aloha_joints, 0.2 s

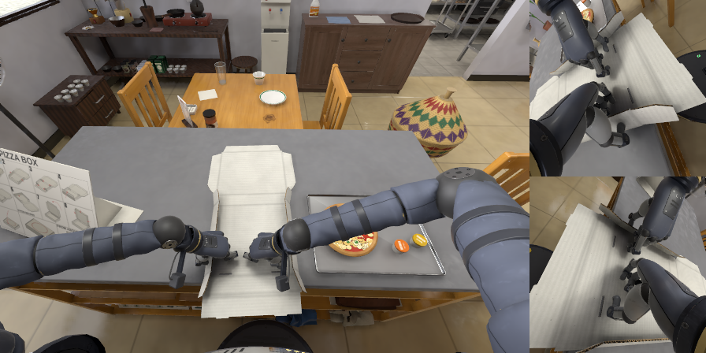R joints 71 24 -118 110 44 -40 31, 340 6 11, -4 -17 -99, 22 96 -17, 21, tips 17 25 103, 16 78 108, 6 43 74, -10 40 66, -21 39 60. L joints 40 57 -83 118 54 -46 -12, 341 160 10, -3 17 -99, -25 95 17, 27, tips 17 -19 106, 16 -77 107, 6 -44 74, -10 -40 65, -22 -39 59. Torso joints 830. Base. Camera 129 5 677, 64 2 -77, 4 -100 0
[0.704, 0.994, -1.441, 2.065, 0.947, -0.811, -0.215, 0.28, 0.017, -0.019, 0.106, 0.016, -0.077, 0.107, 0.006, -0.044, 0.074, -0.010, -0.040, 0.065, -0.022, -0.039, 0.059, 1.248, 0.412, -2.068, 1.925, 0.761, -0.701, 0.536, 0.22, 0.017, 0.025, 0.103, 0.016, 0.078, 0.108, 0.006, 0.043, 0.074, -0.010, 0.040, 0.066, -0.021, 0.039, 0.060, 0.830, 0.000, 0.000, 0.000]

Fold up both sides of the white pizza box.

[0.698, 0.994, -1.440, 2.059, 0.948, -0.792, -0.220, 0.24, 0.017, -0.022, 0.105, 0.016, -0.077, 0.107, 0.006, -0.044, 0.074, -0.010, -0.040, 0.066, -0.021, -0.039, 0.059, 1.238, 0.420, -2.064, 1.923, 0.745, -0.689, 0.538, 0.25, 0.016, 0.019, 0.106, 0.016, 0.077, 0.108, 0.006, 0.043, 0.074, -0.010, 0.040, 0.066, -0.021, 0.039, 0.060, 0.831, 0.000, 0.000, 0.000]
